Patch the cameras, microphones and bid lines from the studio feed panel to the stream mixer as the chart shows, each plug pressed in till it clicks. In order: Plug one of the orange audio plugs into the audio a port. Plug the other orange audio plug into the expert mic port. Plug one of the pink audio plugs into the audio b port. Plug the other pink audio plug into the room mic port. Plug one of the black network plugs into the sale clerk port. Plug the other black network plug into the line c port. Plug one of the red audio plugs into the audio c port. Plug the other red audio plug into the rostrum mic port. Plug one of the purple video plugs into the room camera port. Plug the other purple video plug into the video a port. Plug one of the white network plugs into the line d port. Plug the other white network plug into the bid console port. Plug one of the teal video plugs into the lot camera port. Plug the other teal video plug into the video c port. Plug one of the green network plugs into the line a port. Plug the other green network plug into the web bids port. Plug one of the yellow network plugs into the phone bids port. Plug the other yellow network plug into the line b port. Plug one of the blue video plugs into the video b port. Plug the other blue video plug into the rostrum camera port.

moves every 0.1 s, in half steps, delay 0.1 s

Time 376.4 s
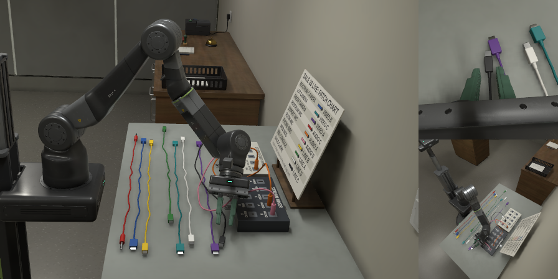C523 R518687548491576436401499513024e468573604

R497508494
R498508496
R496508496
R497508494
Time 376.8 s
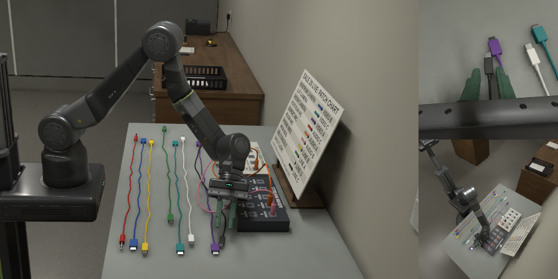C523 R518689547491576436401499513024e469574603

R497508494
R498508496
R498508496
R498508496
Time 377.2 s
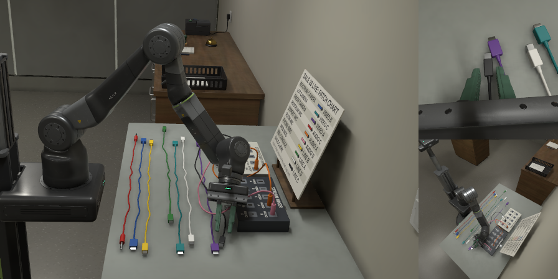C523 R518691545491576436401499513024e470575602

R497508494
R497508494
R496508496
R498508496
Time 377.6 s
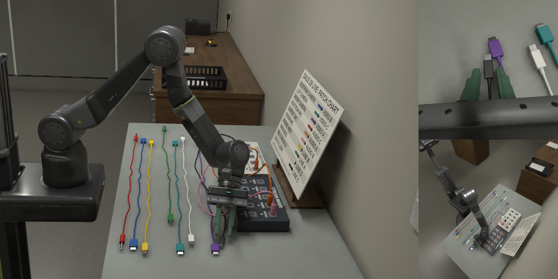C523 R518693544491576436401499513024e471576601

R497508494
R497506494
R498504498
hold
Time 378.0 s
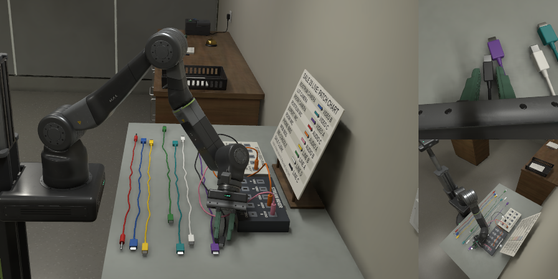C523 R517695542491576436401499513024e471578599

hold
hold
R498498500500500500476
hold
hold
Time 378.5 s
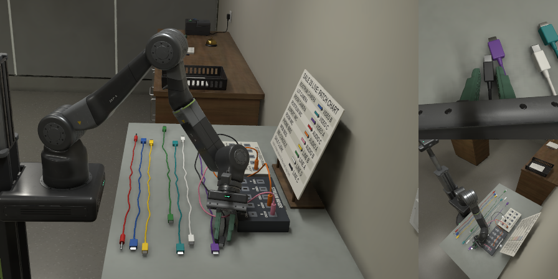C523 R517696542491576436401499513024e472578599

R498498502
hold
hold
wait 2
R498484502
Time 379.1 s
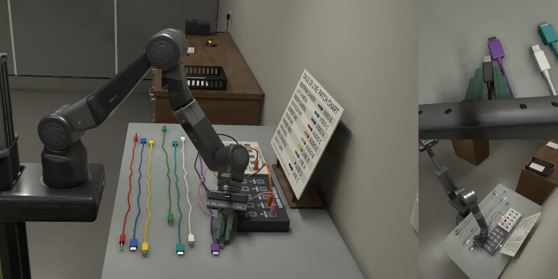C523 R517696542491576436401499513015e472578599

R498468502
R501442508506500499500
R505422516516498497500
R509404531530496497500
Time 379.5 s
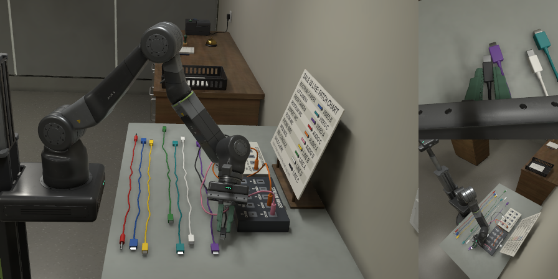C523 R518687543492579439401499513015e468574600

R514400545545494496500
R521410558555494495500
R526430566561492495500
R532454577566490498500
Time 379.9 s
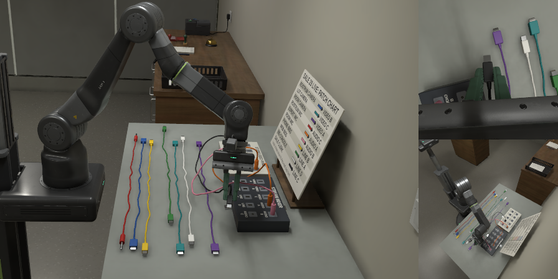C523 R522667553497595468400500508015e454561603

R535472585570490498500
R535482587574490498500
R535482589574490500500
R533482587574490500500
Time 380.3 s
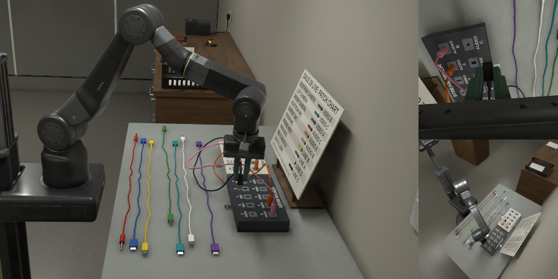C523 R529661571499598519400499500015e454562599

R531484583572490502500
R526498568564492503500
R520516552552494504500
R509542531538496503500
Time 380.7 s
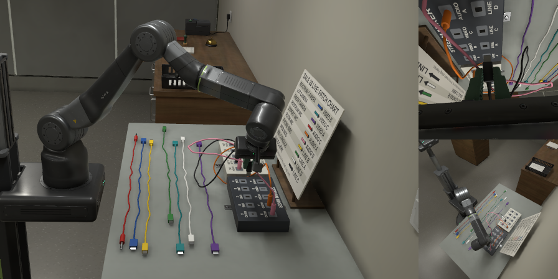C523 R536660587495578562400500493015e463571592

R503560514526498502500
R500568504518500502500
R498562502510502501500
R496548502504502500500
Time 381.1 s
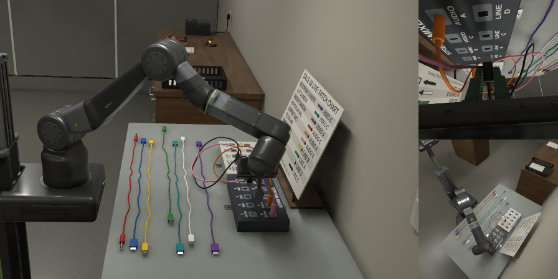C523 R537672590493566575400499491015e471582586

R496530502
R498514502
R498502502
hold
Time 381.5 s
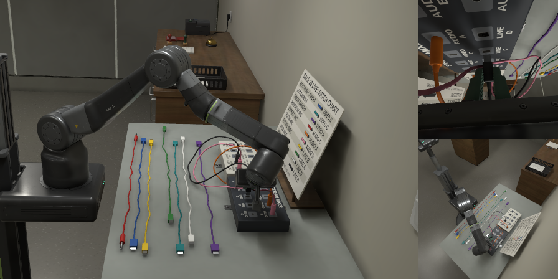C523 R537678590493565576400500492015e474586584

hold
R498502502
R498508504502498500500
R498512504
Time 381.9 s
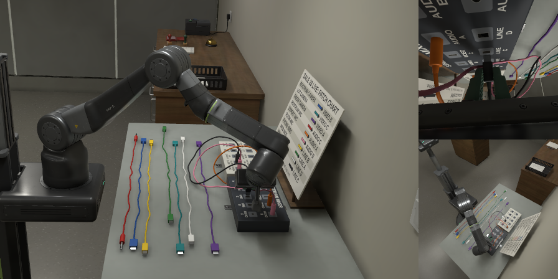C523 R537679590493565576400500492015e474586584

R500514502
R498510502
R498508502
hold
